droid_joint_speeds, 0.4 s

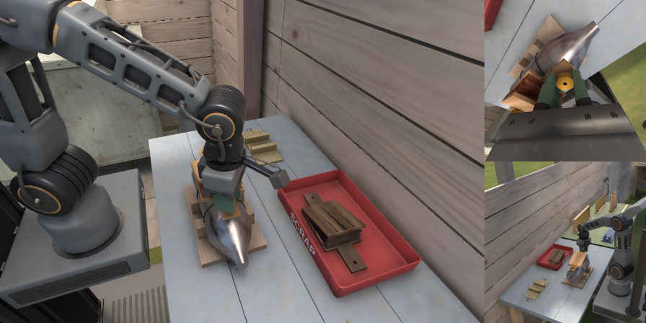R joints 25 1 121 0 58 -171, 373 -144 171, 0 0 -100, -55 -83 0, 27. Torso joints 429. Camera 290 -488 564, 24 73 -64, 95 -32 -1

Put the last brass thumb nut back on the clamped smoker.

[0.00, 0.03, 0.03, 0.00, -0.06, 0.06, 1.00, 0.000]
